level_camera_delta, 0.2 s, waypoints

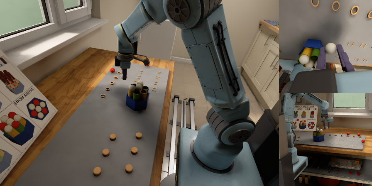R -38 377 640, -1 100 1, -15 -2 99, 27. Base. Camera 495, 5 59 81, 100 -8 0

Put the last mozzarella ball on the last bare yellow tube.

R532481465499518500499 B500500500
